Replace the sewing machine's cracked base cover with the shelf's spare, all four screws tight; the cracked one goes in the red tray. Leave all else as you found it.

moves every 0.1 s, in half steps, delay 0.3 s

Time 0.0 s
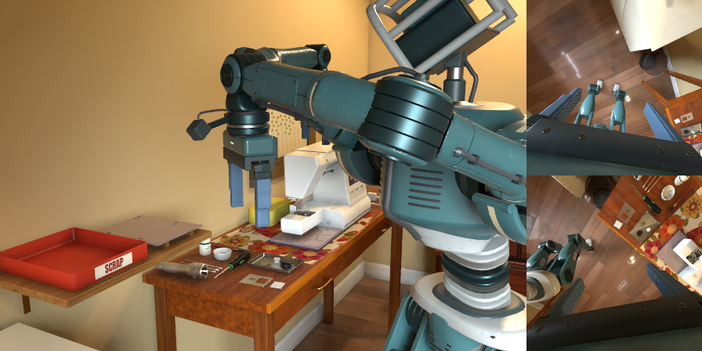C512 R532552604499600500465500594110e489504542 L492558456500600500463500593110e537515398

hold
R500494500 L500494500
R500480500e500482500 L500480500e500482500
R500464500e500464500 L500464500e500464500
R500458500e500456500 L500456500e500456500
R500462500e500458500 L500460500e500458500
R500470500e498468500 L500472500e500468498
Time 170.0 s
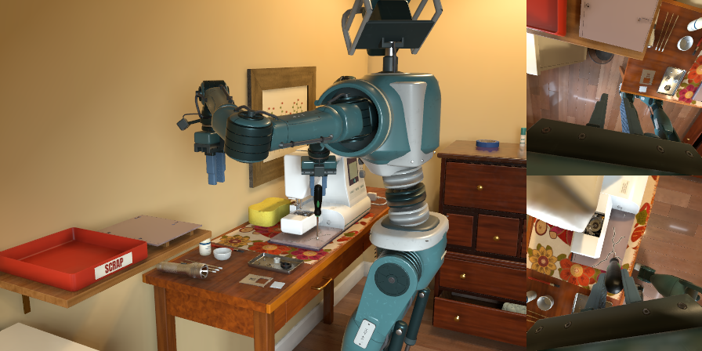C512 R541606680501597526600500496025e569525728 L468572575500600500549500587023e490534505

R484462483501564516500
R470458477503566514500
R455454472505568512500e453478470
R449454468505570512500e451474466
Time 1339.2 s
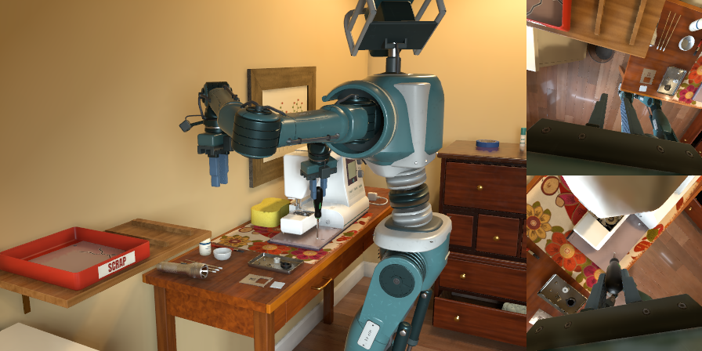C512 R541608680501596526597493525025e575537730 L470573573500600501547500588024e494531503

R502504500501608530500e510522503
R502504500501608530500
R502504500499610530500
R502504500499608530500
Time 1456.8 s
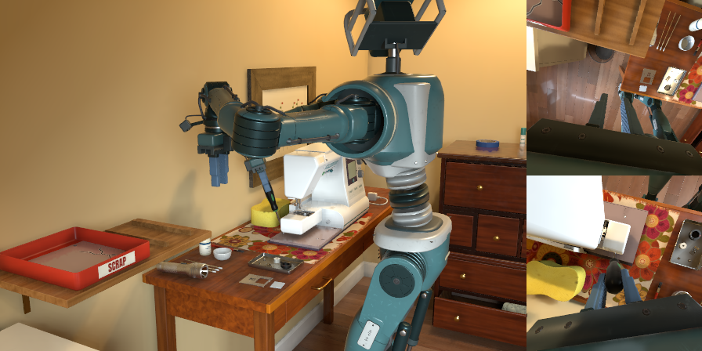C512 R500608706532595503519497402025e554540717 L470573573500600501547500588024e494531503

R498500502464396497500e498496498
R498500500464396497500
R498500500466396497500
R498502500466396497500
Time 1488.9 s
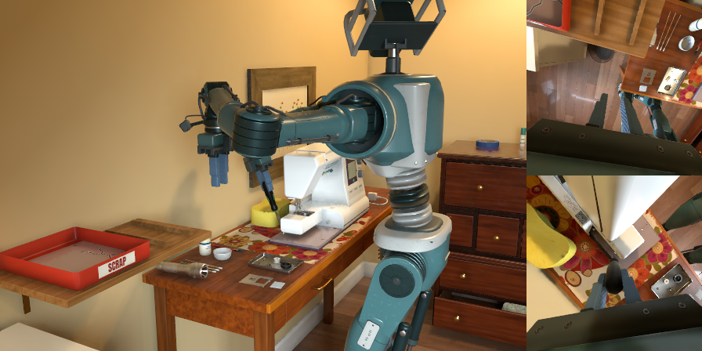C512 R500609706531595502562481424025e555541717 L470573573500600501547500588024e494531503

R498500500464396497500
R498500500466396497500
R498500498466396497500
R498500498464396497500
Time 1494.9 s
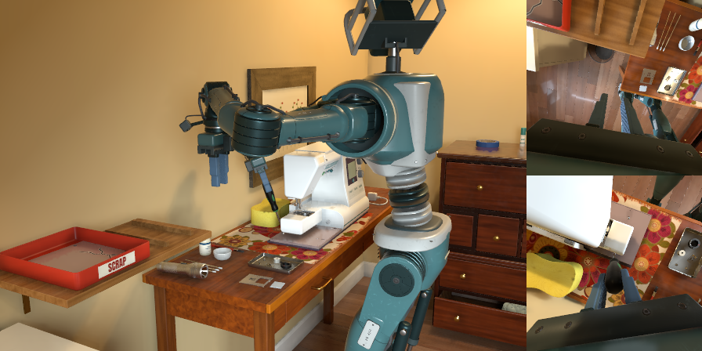C512 R500609706532595502519496402025e555541717 L470573573500600501547500588024e494531503

R498500500464396497500
R498500500464396497500
R498500500464396497500
R498500500466396497500
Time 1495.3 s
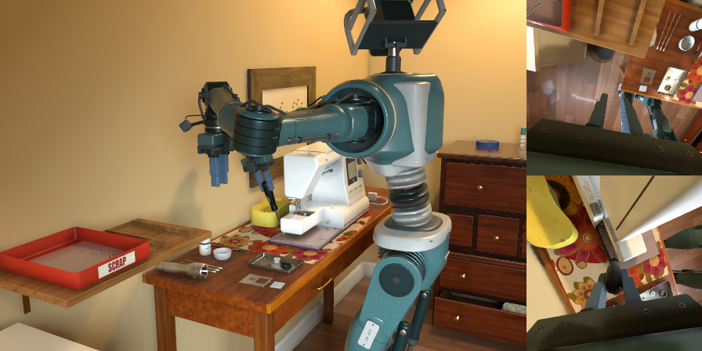C512 R499609706532595502586472457025e554542717 L470573573500600501547500588024e494531503

R498500500466396497500
R498500498464396497500
R498500498464396497500
R500500498466396497500
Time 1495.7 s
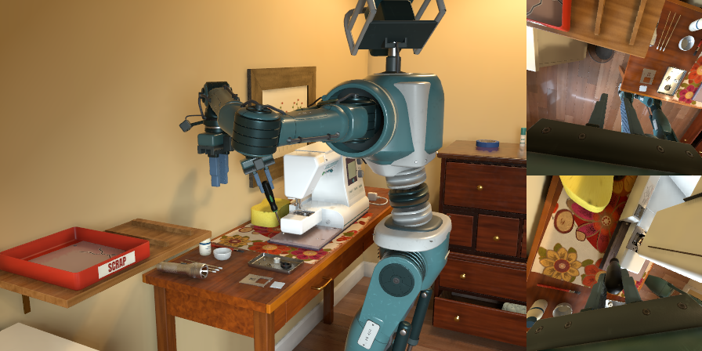C512 R499609706532595503591469527025e554542716 L470573573500600501547500588024e494531503

R500500498466396497500
R500500498466404497500
R498500500478440498500
hold
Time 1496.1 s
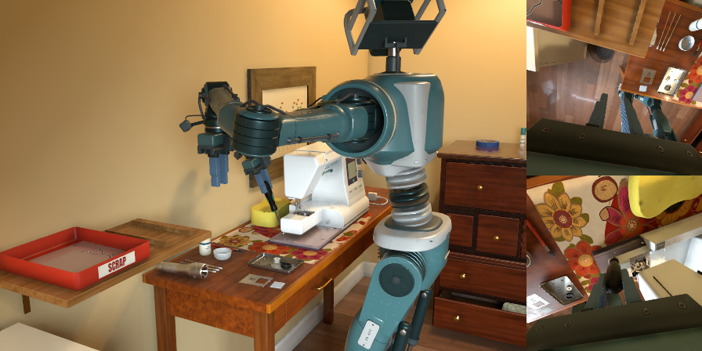C512 R499609706532595503542483589025e554542716 L470573573500600501547500588024e494531503

R500498500500496500500
hold
hold
R500500500
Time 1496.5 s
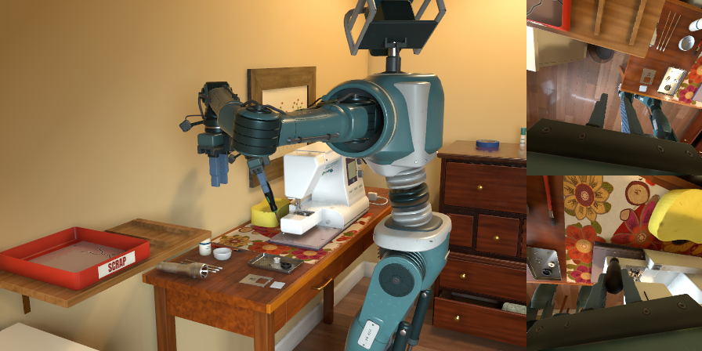C512 R499609706532595502506495600025e554543716 L470573573500600501547500588024e494531503

hold
R502504500
R504508500
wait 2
R500504502514544501500e498492500
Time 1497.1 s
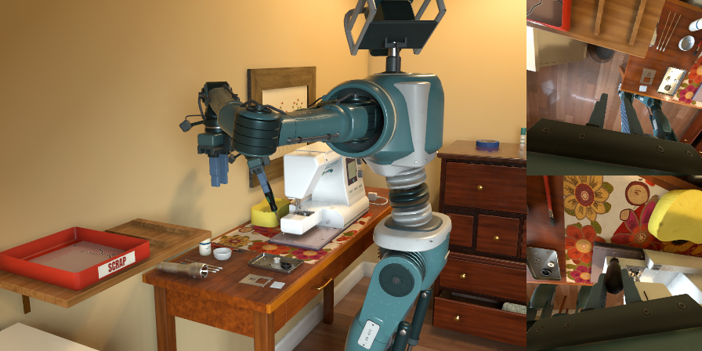C512 R499609706532595503506495600025e554543716 L470573573500600501547500588024e494531503

R500506502530586503500
R502506502536602503500
R502504502536604503500
R502504502536606503500
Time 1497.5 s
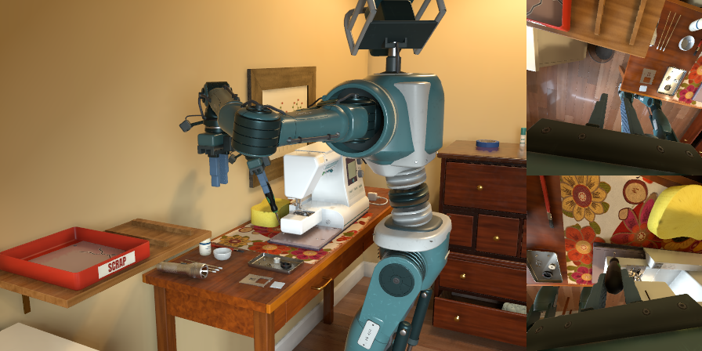C512 R499609706532595502528488595025e554542716 L470573573500600501547500588024e494531503

R504504502537606505500
R504504502537606505500
R502504502536606503500
R502504502536606503500
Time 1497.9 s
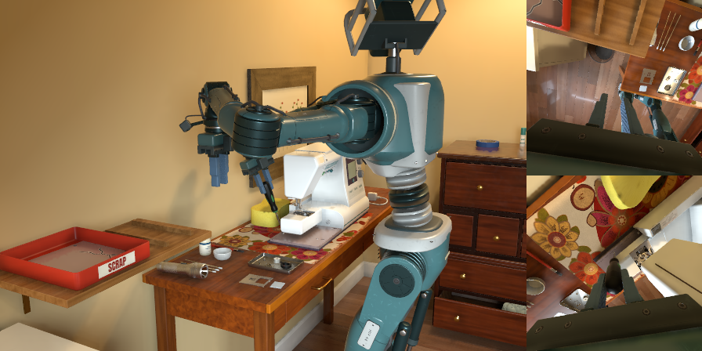C512 R499609706532595502585470543025e554541716 L470573573500600501547500588024e494531503

R504504500536604503500
R504504500536604503500
R504504500536606503500
R502504500536606503500
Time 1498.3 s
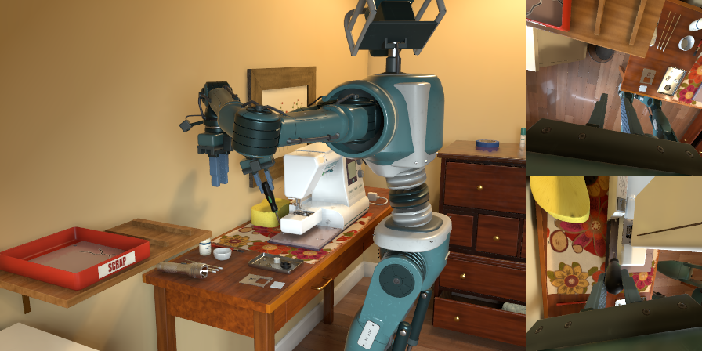C512 R499609706532595502588472462025e554541717 L470573573500600501547500588024e494531503

R502504500534604503500
R502506500536604503500
R502506500536606503500
R502506500536606503500
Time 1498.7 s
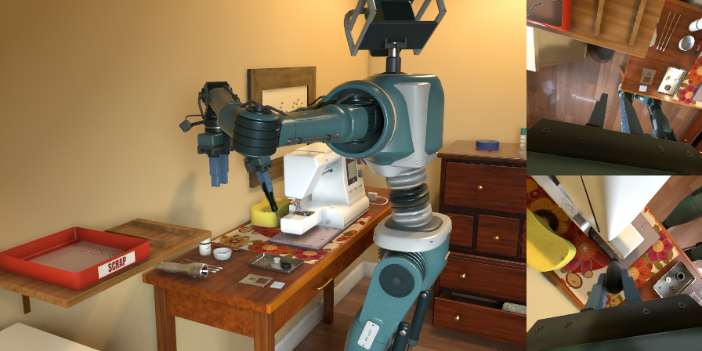C512 R500609706532595503534491406025e554541717 L470573573500600501547500588024e494531503

R502506500536606503500
R502506500536606503500
R502506500536604503500
R500506500536604503500e502494500
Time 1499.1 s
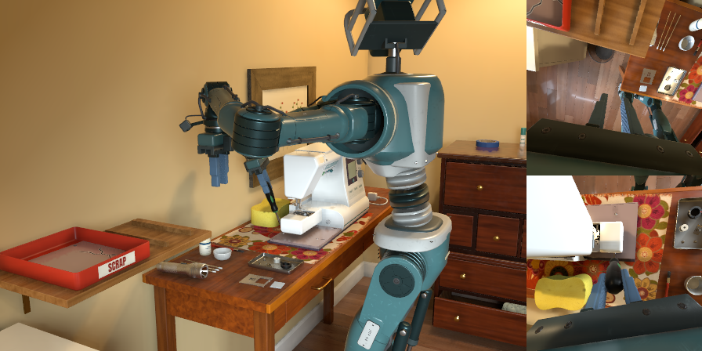C512 R500609705532595502457517411025e554541717 L470573573500600501547500588024e494531503

R500506502536606503500
R500506502536606503500
R500506502536604503500
R500506502536604503500
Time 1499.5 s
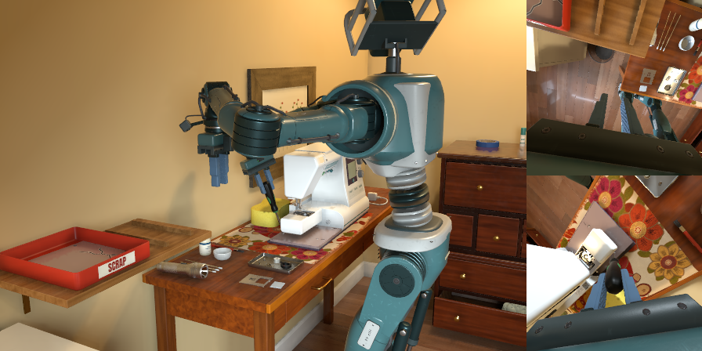C512 R499609705532595503409531473025e554540716 L470573573500600501547500588024e494531503

R502506502536604503500
R502506502536604503500
R502504502534598503500
R502502502520562502500
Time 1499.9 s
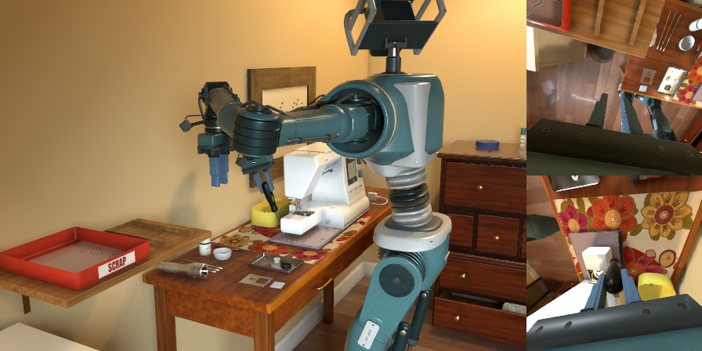C512 R499609705532595502415527544025e554540716 L470573573500600501547500588024e494531503

R500498502504516500500
R500496502486460497500
R502498500474418496500
R502498498468400497500
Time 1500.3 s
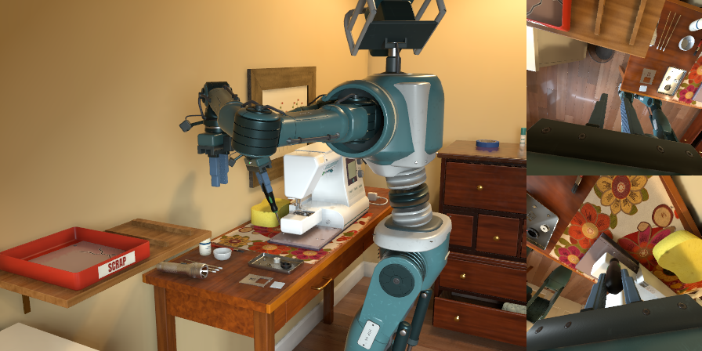C512 R499609706531595502460511591025e554540717 L470573573500600501547500588024e494531503

R502498498466396497500
R500500500464396497500
R500500500464396497500
R500500500464396497500
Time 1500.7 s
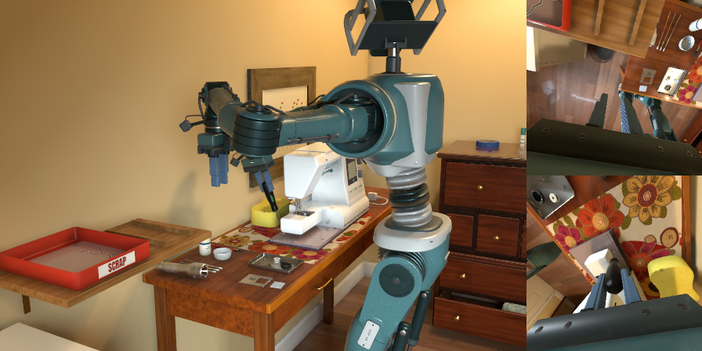C512 R499609705532595503417526549025e554540716 L470573573500600501547500588024e494531503

R502498500466396499500
R502498502466398499500
R500498502464398497500
R500500500464396497500
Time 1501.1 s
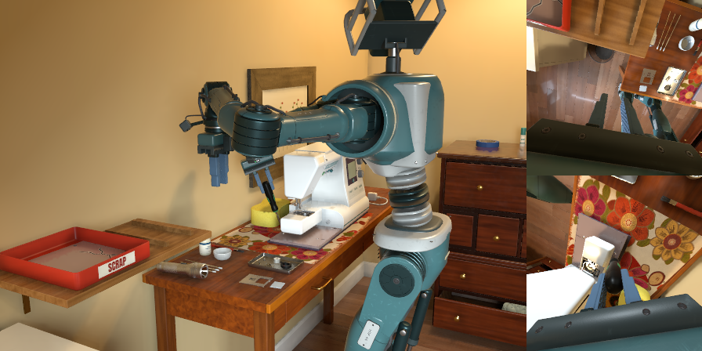C512 R500609705532595502410531469025e554541717 L470573573500600501547500588024e494531503

R500500500466394497500
R500500502466396497500
R500500502464396497500
R500500502464396497500
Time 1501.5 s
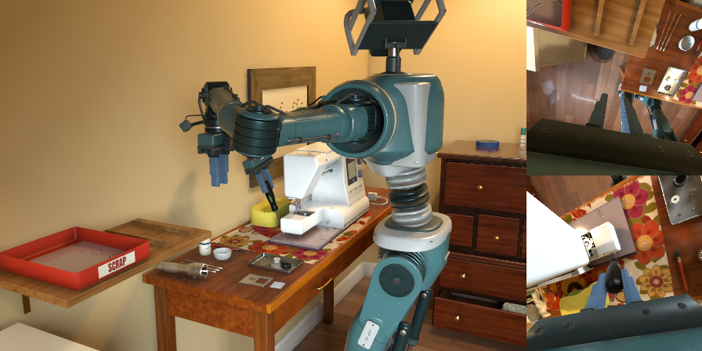C512 R500609706531595502452518414025e555541717 L470573573500600501547500588024e494531503

R500500502466396497500
R500500500466396497500
R498500500464396497500
R498500500464396497500
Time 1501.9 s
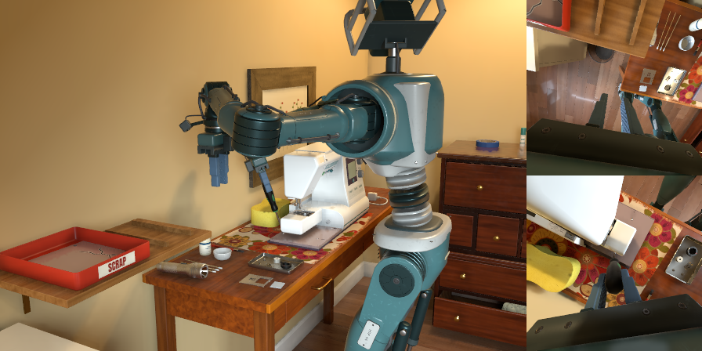C512 R500609706531595502537490408025e555542717 L470573573500600501547500588024e494531503

R498500500466396497500
R498500500466396497500
R498500500464396497500
R498500500464396497500
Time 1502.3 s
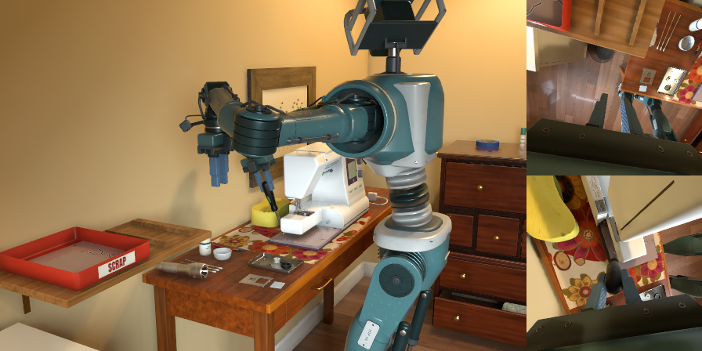C512 R499609706531595502586473457025e555542717 L470573573500600501547500588024e494531503

R498500500466396497500
R498500498466396497500
R500500498466396497500
R500500498464396497500
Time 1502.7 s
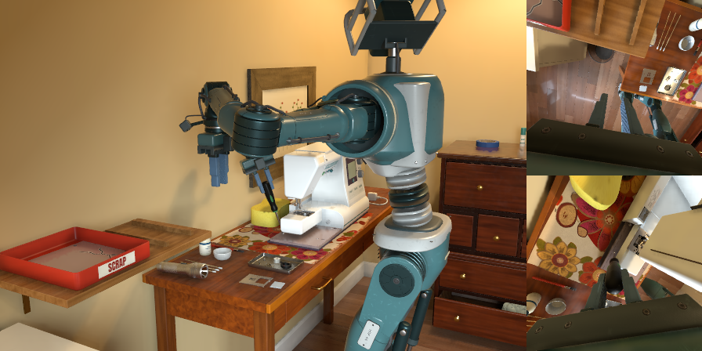C512 R499609706531595502584471546025e554542716 L470573573500600501547500588024e494531503

R500500498466402497500
R500502500480440498500
R502506500494478499500
hold
